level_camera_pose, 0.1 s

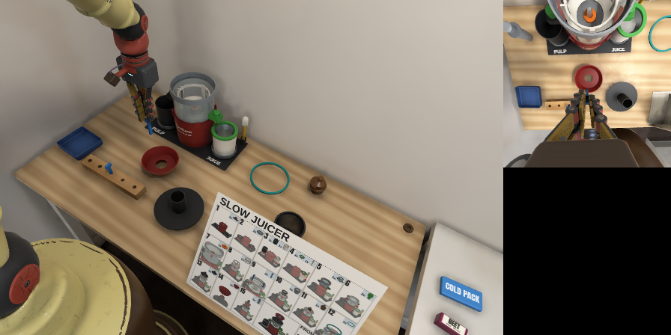R -244 652 701, -1 100 0, 86 0 -50, 6. Base. Camera 904, 7 78 63, 100 -9 0
R439663425499600500586500450006 B500500500

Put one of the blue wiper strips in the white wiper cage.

R447654432500600500587500450000
